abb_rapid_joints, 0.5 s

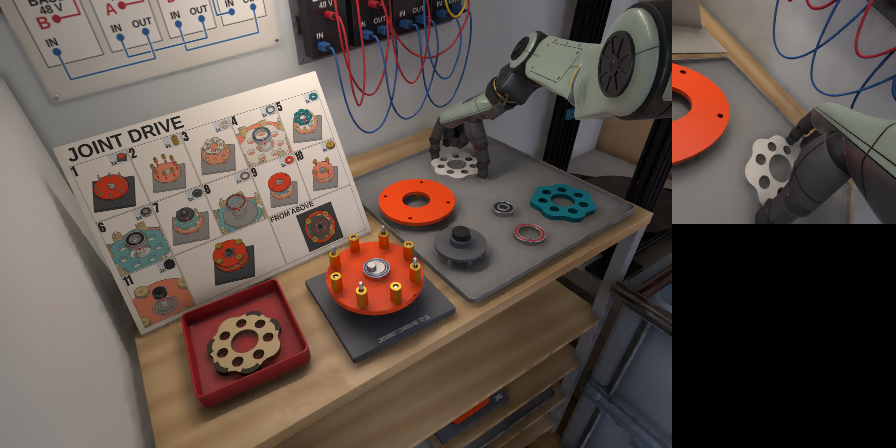R joints 32 48 31 33 -56 -60, 751 -296 21, 1 0 -100, 97 25 1, 69, tips 19 -5 149, 20 112 150, 8 53 82, -13 48 73. Torso joints 681. Base. Camera 155 265 504, 72 -31 -62, -48 -87 -11
MoveAbsJ [32.0,47.7,31.3,32.6,-55.7,-59.7], vmax, fine, tool0;
g_MoveTo 68.5;
Set_thumb [19.4,-5.2,148.7];
Set_index [19.7,112.1,150.2];
Set_middle [8.2,52.8,81.8];
Set_ring [-13.3,48.4,73.2];
Set_torso [681.0];
Set_base [0.0,0.0,0.0];

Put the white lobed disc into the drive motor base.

MoveAbsJ [32.1,46.1,36.9,31.6,-58.8,-57.5], vmax, fine, tool0;
g_MoveTo 53.2;
Set_thumb [20.2,9.8,150.8];
Set_index [20.3,100.8,151.2];
Set_middle [8.2,53.4,76.4];
Set_ring [-13.3,50.3,67.8];
Set_base [0.1,0.0,0.0];
